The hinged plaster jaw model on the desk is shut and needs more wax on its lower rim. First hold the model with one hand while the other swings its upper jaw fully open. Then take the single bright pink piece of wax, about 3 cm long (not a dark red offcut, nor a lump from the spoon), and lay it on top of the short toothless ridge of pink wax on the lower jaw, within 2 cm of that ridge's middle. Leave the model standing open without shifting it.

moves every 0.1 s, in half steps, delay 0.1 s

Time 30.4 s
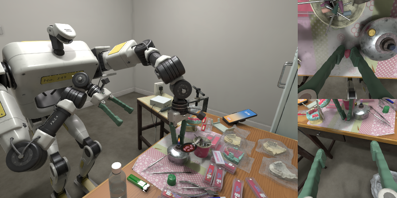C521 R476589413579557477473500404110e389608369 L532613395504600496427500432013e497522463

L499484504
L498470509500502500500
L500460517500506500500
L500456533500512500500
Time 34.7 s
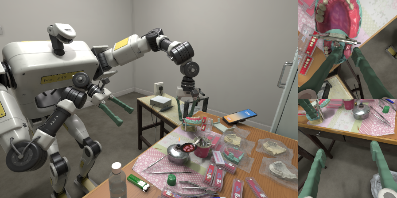C521 R476589413579557477473500404110e389608369 L546602432500600493400500506023e511507500

L500496500
L502492501
L500486503
L500478507
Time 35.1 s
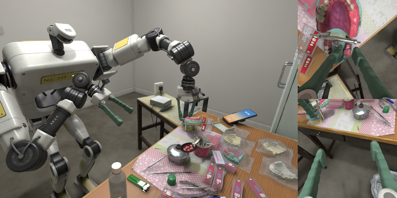C521 R476589413579557477473500404110e389608369 L547601432500600493400500506023e510507500

L496470515494500501500
L492462527490500500500
L489460542484498501500e513498600
L487456550477498500500e516514626
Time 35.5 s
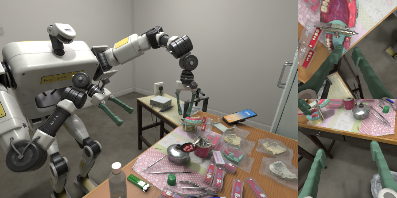C521 R476589413579557477473500404110e389608369 L546594436500599488400501506023e511504507

L487458555474498501500e510522634
L486460552476498502500e501524623
L487466540480498503500e498528596
L491476528488498503500e498524563
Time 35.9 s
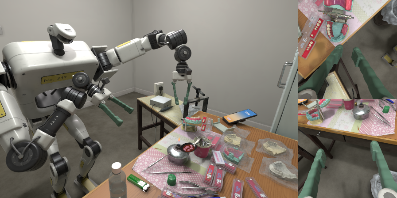C521 R476589413579557477473500404110e389608369 L543585447500596470400501504023e512508534

L495488516493500502500e499518534
hold
hold
L500500500
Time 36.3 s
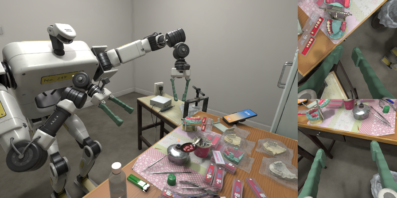C521 R476589413579557477473500404110e389608369 L542583450499594466400500503023e512512543

hold
hold
hold
hold
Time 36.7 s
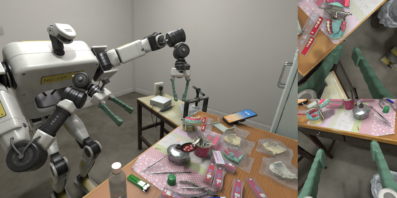C521 R476589413579557477473500404110e389608369 L542583450499594466400500503023e512512543

hold
hold
hold
hold
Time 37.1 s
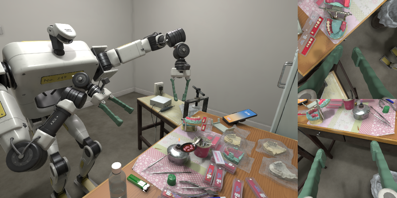C521 R476589413579557477473500404110e389608369 L542583450499594466400500503023e512512543

done
